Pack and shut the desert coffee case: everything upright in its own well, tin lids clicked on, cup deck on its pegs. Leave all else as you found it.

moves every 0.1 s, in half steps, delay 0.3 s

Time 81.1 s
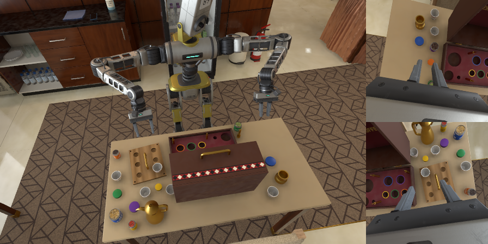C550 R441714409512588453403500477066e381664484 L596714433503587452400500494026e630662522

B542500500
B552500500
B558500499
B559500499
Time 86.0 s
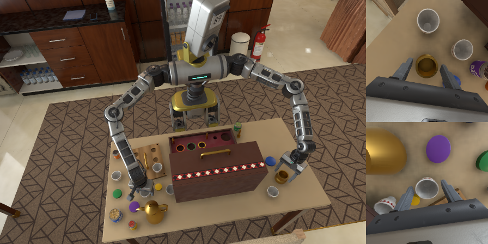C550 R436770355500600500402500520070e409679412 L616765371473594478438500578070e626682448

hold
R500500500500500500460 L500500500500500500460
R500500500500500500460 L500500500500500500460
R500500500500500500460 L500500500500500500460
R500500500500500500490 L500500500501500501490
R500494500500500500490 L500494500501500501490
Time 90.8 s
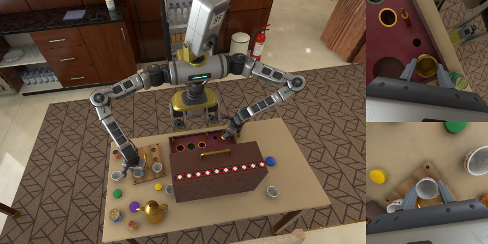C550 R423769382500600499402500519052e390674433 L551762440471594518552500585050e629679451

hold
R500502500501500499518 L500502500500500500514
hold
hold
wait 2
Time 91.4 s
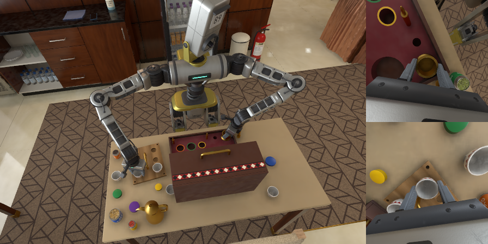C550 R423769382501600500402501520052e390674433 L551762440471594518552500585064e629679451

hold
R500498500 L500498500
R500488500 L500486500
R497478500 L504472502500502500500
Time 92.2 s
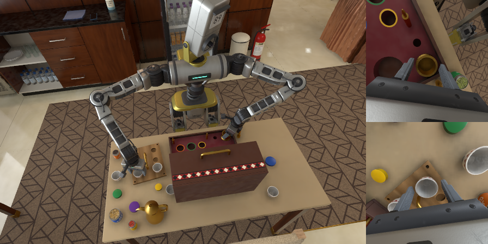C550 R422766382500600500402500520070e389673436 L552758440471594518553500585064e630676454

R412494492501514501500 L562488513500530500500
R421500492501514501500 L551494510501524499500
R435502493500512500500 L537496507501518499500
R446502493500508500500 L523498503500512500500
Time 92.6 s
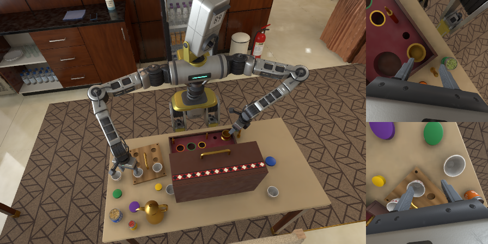C550 R409760381500600500404500528070e386673442 L565752443475594523570501571064e636672467

R463500496500506500500 L511500500
R479500498
R489502500
hold
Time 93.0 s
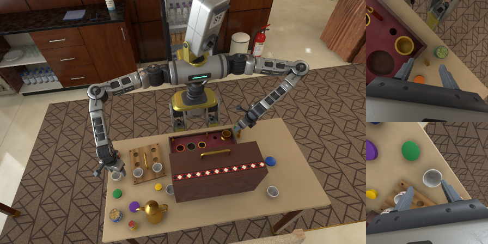C550 R396760380500600500406500535070e385673443 L572751444478594526578501563064e637672471

hold
R500500500
hold
hold
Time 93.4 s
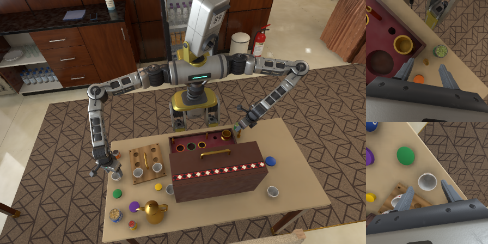C550 R393760379500600500407500536070e385673443 L572751444478594527578500562064e637672471

R500510500 L500508503500500500462
R500522500 L497518506
R499534501 L498532504e495504483
R499538499e508504479 L500542503
R500532500e507502485 L500540500e495516486
R501518499 L500534500e497522494
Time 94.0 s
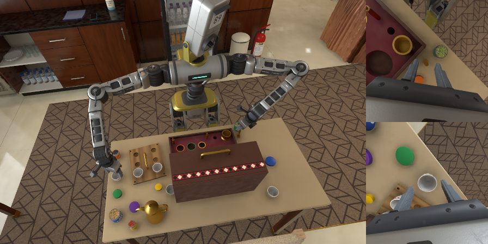C550 R393763379500600500407500536070e386674442 L572754445478594527578500562026e636673469

R499512501 L500524500e497520497
L500516500e499506496
L500508500e499500496
Le499502499
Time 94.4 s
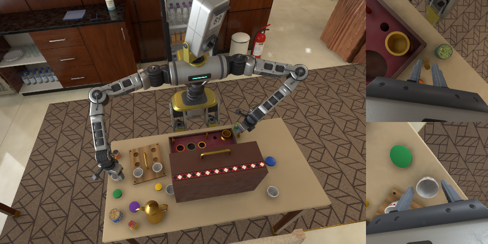C550 R393769379500600500407500536070e387675439 L572762445478594527578500562026e636677467

hold
hold
hold
R500500500500502500460 L500500500500500500474
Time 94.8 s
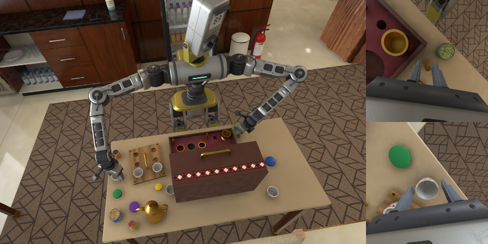C550 R393770379500600500407500536070e387675439 L572764445478594527578500562026e635677467

R500500500500502500460
R500500500500500500460
R500500500500500500490
R500498500500500500490 L500498500
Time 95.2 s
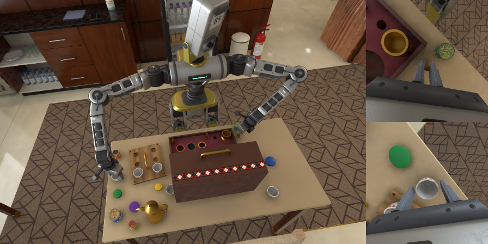C550 R393770379500600500407500537053e387675439 L572763445478594527578500562012e635677467

R501490501500500500490 L500488500
R504478504 L499470501
R519470515 L492444500
R539468529 L483422497
R557472542 L461418493
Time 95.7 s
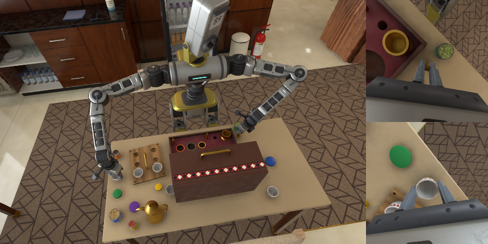C550 R393767380500600500407500537052e386675441 L572761445478594527578500562012e636676468

R568478551500500500500 L437426491
R568486551 L414448488
R562492548 L401472486e448482390
R554496540 L396494486
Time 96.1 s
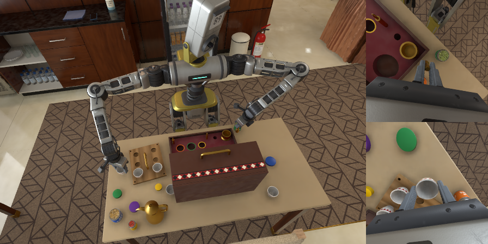C550 R405761388500600500407500537052e383673449 L564744444479594527578500562012e635672464

R543496531 L403508485
R529498522 L421522489
R517498515 L442530491
R507498507 L468530495
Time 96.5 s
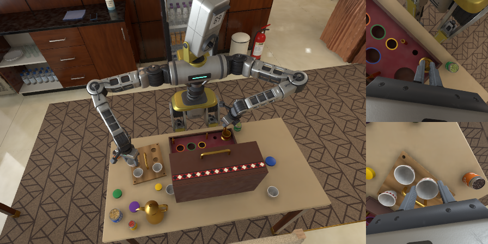C550 R416760397500600500407500537052e382673452 L543741441479594527578500562012e622670441

R504498502 L489524497
R503500500 L497514497
hold
hold
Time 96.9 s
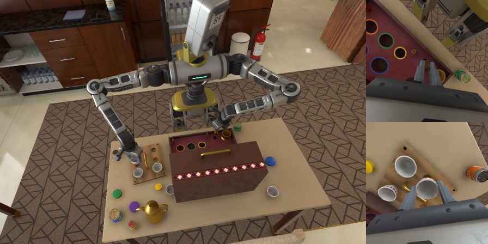C550 R419760399500600500407500537052e382673453 L535747439478594527578500562012e615674433

hold
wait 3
R499512501 L499514501
R497526500 L500528503
R499532499 L501534501
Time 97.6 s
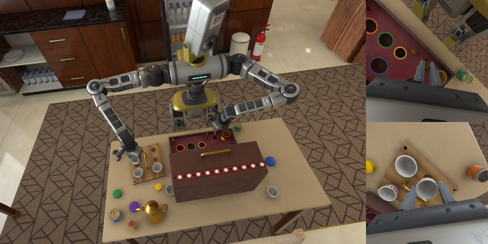C550 R419760399500600500407500537052e382673452 L534748439478594527578500562012e615675433

R500532500 L500534500
R500528500 L500532500
R500520500 L500528500
R500510500 L500524500
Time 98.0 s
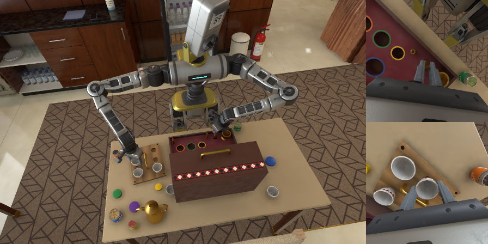C550 R418766399500600500407500537052e383674449 L534755439478594527578500562012e614679433

R500504500 L500520500e493506496
L500510500
hold
hold
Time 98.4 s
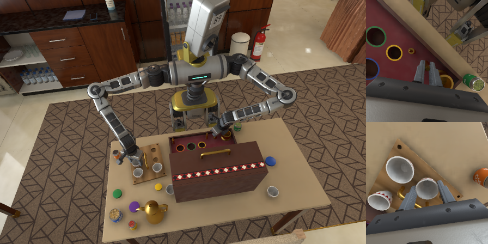C550 R419769399500600500407500537052e383674448 L534760440478594527578500562012e613682432

L500500500
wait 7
R500502500500500500514 L500500500500500500540
L500500500500500500540
L500500500500500500540
L500500500500500500524
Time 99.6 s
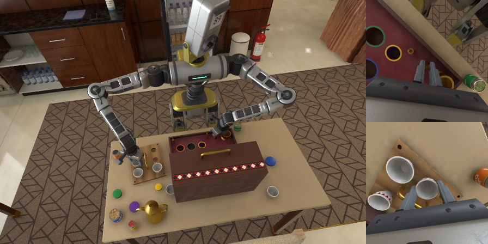C550 R419769399500600500407500537057e383675448 L534760440478594527578500562012e613682432

hold
hold
R500496500 L500498500
R500486500 L500486500
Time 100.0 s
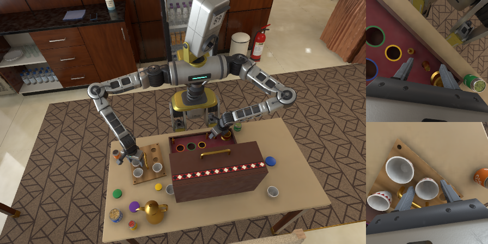C550 R419769399500600500407500537066e383675448 L534760440478594527578500562069e613682432

R497474497 L501472499
R489462480494500503500 L509452495501496501500
R478458457486500505500 L520442486504490502500
R465472431479500509500 L543460470508482506500
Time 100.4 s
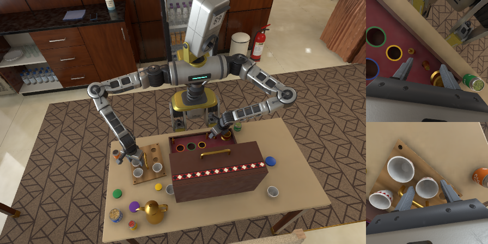C550 R418767399500600500407500537066e383674449 L534758440478594527578500562069e613681432

R453488412474500511500 L565486458511472509500
R450498401470500512500 L573504450511468512500
R449502402470500512500 L573510450510468513500
R451506408471500511500 L573514450510468513500
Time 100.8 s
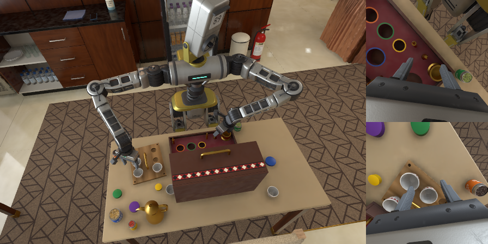C550 R411760385494599486407500537066e383674449 L543749434471591528569500572069e623675443

R455506415473500512500 L574516447510466513500
R464508430477500511500 L575516442508466514500
R472508444481500507500 L575516437507468513500
R481508466487500504500e509500480 L572514431504468513500e504506510
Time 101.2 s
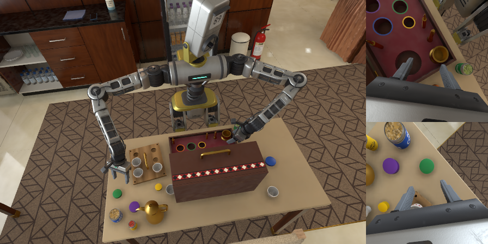C550 R401761365486593466407500537066e385675443 L559752423455586525549500587069e631678456

R489508480 L568514424504468513500
R495504489496500501500 L564512417503470511500
L557510412503474509500
L548506408501478507500
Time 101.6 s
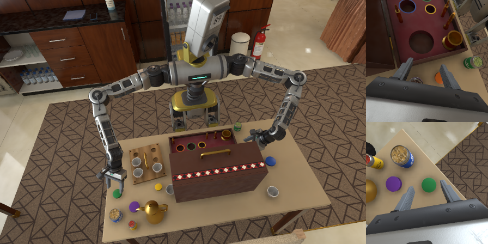C550 R397762356483589457407500537066e387675438 L575755408441579516527500596069e632680459

L539506410500480506500
L530508424500484503500
L524510441501488501500
L517510462500492500500
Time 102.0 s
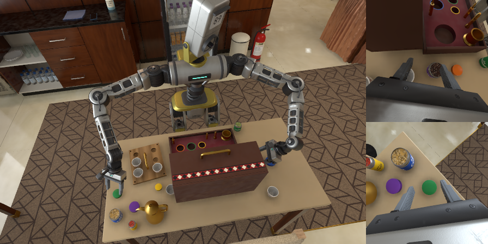C550 R396763356483588456407500537066e388675438 L586756389434575506510500600069e627684450

L509510478499494501500
L504506490
L502502496
hold
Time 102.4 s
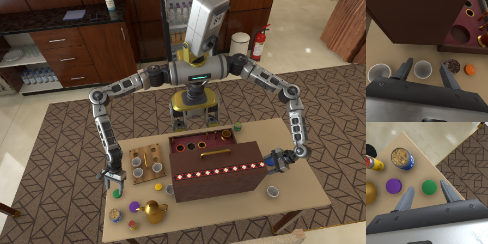C550 R396763356483588456407500537066e388675438 L590758380433574503503500600069e623687445

hold
hold
R499514499 L499512501
R497530500 L499524501
R497544500 L497534500
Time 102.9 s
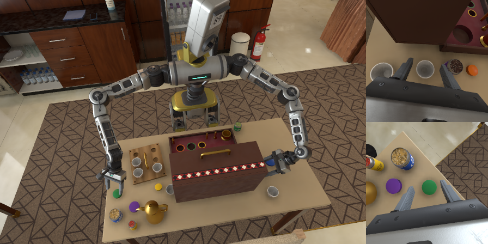C550 R396763356483588456407500537066e388675438 L590758379433574502503500600069e622688444

R500548500 L499538499
R500540500 L500532500
R500526500 L500520500
R500512500 L500510500
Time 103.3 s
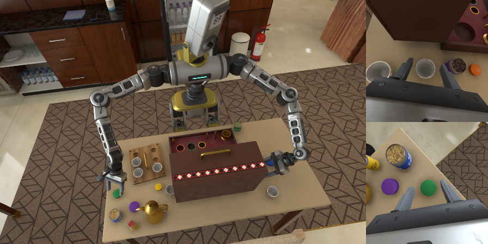C550 R396770356483588456407500537066e390678435 L590764379433574502503500600069e619692442

R500504500 L500504500
hold
hold
hold
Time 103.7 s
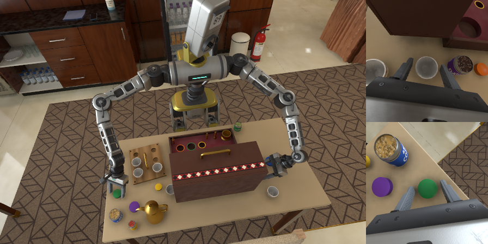C550 R396775356483588456407500537066e391680433 L590768379433574502503500600069e618694442

L500500500501500499460
L500500500500500500460
L500500500500500500460
L501500499500500500490
L500494500500500500490
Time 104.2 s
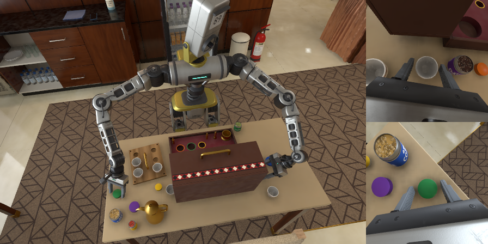C550 R396775356483588456407500537066e391680433 L590768379433574502503500600053e618694441

L499482501500500500490e510480502
L496464510499498499500
L487446527500496500500
R500500500 L476436547500494500500
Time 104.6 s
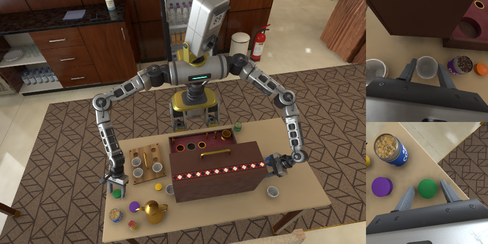C550 R396775356483588456407500537066e391680433 L590766379433574502503500600053e619692442

L466434563500492500500
L454440571501490501500
L444446572501490501500
L432456565501492501500
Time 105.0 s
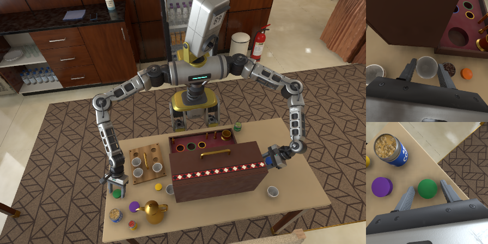C550 R396775356483588456407500537066e391680433 L585754388434575498498501600053e630682454

L419466555501494501500
L410478544
L401486536499498501500
L397492529499498501500e489494469
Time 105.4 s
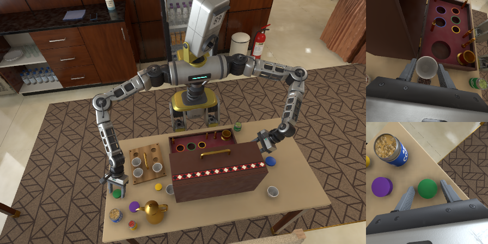C550 R396775356483588456407500537066e391680433 L571744402434575494491500600053e635677466

L398498523501498501500e482490449
L398502517501498501500
L396506516500498500500
L396504516
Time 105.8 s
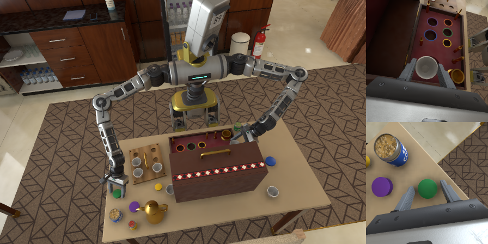C550 R396775356483588456407500537066e391680433 L549742408433574493489500599053e633675460

L398504514500498500500
L396504513
L396506516
L396506516
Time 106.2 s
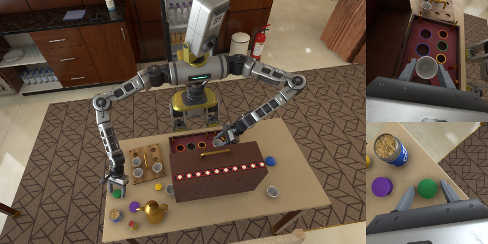C550 R396775356483588456407500537066e391680433 L526743411434574492488500599053e624675443

L396506513500498500500
L396506513500496500500
L398506512e415544457
L398504512e409538462
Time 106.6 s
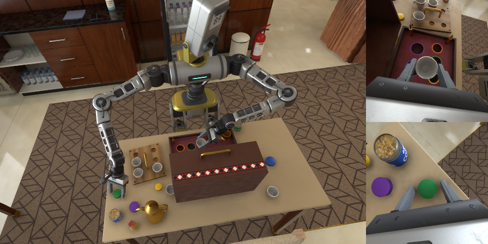C550 R396775356483588456407500537066e391680433 L506745414434574492489500599053e612678431

L396504513e405536469
L398506514500498500500e403532476
L398506514e401528483
L396508513e401528492
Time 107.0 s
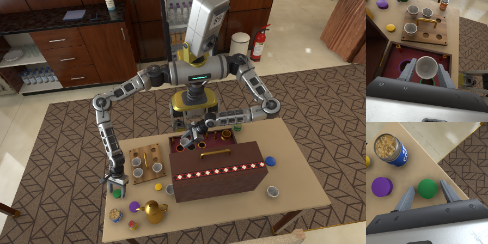C550 R396775356483588456407500537066e391680433 L481746417434575491487500599053e588689419

L398510512499498501500e398526500
L402514513e402522507
L408520513
L422530511
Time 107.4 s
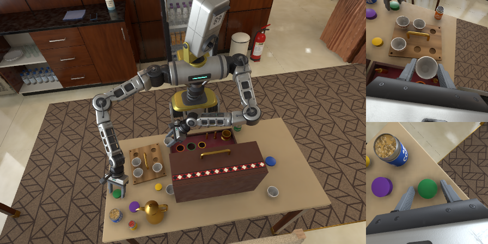C550 R396775356483588456407500537066e391680433 L458748420434574491486500599053e565695417

L440538507
L465536503500498500500
L486528500
L497518500500500500500
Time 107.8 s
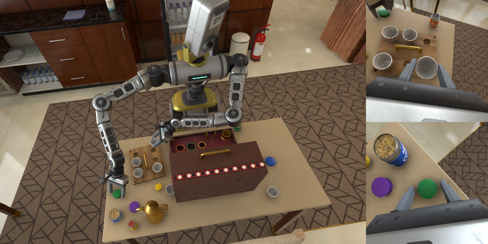C550 R396775356483588456407500537066e391680433 L442753422434574490486500599053e551698420

L500510500
hold
hold
hold
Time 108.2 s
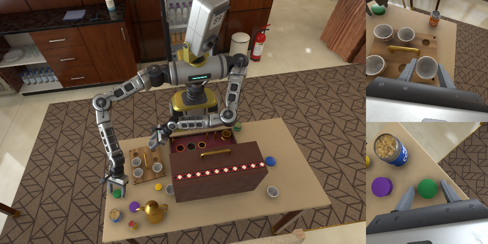C550 R396775356483588456407500537066e391680433 L439758423434574490485500599053e546702423

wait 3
L499514499
L497526500
L497532500
L499532501
